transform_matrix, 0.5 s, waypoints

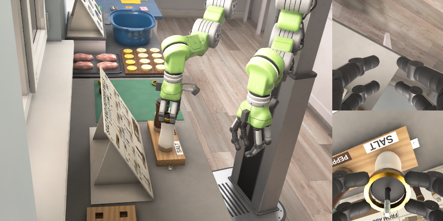R 494 198 157, 0 -1 -100, 54 84 -1, 37, tips 19 -27 130, 18 26 130, -18 27 130, -18 -28 130. L 384 501 228, 0 0 -100, -26 97 0, 21, tips 18 18 147, 18 -18 147, -18 -18 146, -18 18 147. Base. Camera 994 1253 887, -36 -78 -51, -92 37 8
right matrix: -0.845 0.535 -0.004 0.494 0.535 0.845 -0.005 0.198 0.001 -0.007 -1.000 0.157; gripper: 0.037; thumb: 0.019 -0.027 0.130; index: 0.018 0.026 0.130; middle: -0.018 0.027 0.130; ring: -0.018 -0.028 0.130
left matrix: -0.965 -0.262 -0.005 0.384 -0.262 0.965 0.001 0.501 0.004 0.002 -1.000 0.228; gripper: 0.021; thumb: 0.018 0.018 0.147; index: 0.018 -0.018 0.147; middle: -0.018 -0.018 0.146; ring: -0.018 0.018 0.147
base: 0.000 0.000 0.000

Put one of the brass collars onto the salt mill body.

right matrix: -0.845 0.535 -0.001 0.494 0.535 0.845 -0.001 0.199 0.000 -0.001 -1.000 0.149; gripper: 0.022; thumb: 0.019 -0.025 0.130; index: 0.018 0.022 0.129; middle: -0.018 0.023 0.129; ring: -0.018 -0.024 0.129
left matrix: -0.965 -0.262 -0.005 0.384 -0.262 0.965 0.001 0.502 0.005 0.002 -1.000 0.228; index: 0.018 -0.019 0.146; middle: -0.018 -0.017 0.146
